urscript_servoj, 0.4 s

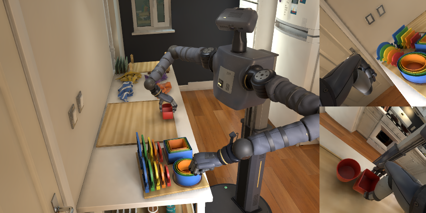R joints 73 78 -101 110 106 -90 -132, 290 -380 73, 0 0 -100, -94 33 0, 63, tips 15 6 125, 21 84 125, 4 85 125, -13 85 122, -27 81 109. L joints 61 91 -81 114 115 -18 -32, 480 343 172, 23 -25 -94, -81 48 -33, 0, tips 21 -44 80, 17 -47 124, 6 -43 75, -10 -40 66, -22 -38 60. Torso joints 787. Base. Camera 894 1074 894, -32 -84 -45, -92 38 -5
servoj([1.2800, 1.3688, -1.7580, 1.9204, 1.8498, -1.5693, -2.3099]) # right
rq_move(87) # right
set_thumb([0.015, 0.006, 0.125]) # right
set_index([0.021, 0.084, 0.125]) # right
set_middle([0.004, 0.085, 0.125]) # right
set_ring([-0.013, 0.085, 0.122]) # right
set_little([-0.027, 0.081, 0.109]) # right
servoj([1.0634, 1.5937, -1.4219, 1.9898, 2.0013, -0.3108, -0.5535]) # left
rq_move(255) # left
set_thumb([0.021, -0.044, 0.080]) # left
set_index([0.017, -0.047, 0.124]) # left
set_middle([0.006, -0.043, 0.075]) # left
set_ring([-0.010, -0.040, 0.066]) # left
set_little([-0.022, -0.038, 0.060]) # left
set_torso([0.787])
set_base([0.000, 0.000, 0.0000])

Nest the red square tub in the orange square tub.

servoj([1.4283, 1.3984, -1.7096, 2.0152, 1.9503, -1.7149, -2.2044]) # right
rq_move(126) # right
set_thumb([0.015, 0.020, 0.124]) # right
set_index([0.021, 0.076, 0.125]) # right
set_middle([0.004, 0.080, 0.125]) # right
set_ring([-0.013, 0.083, 0.122]) # right
set_little([-0.027, 0.080, 0.109]) # right
servoj([1.0640, 1.5908, -1.4214, 1.9857, 2.0029, -0.3132, -0.5546]) # left
set_index([0.017, -0.048, 0.125]) # left
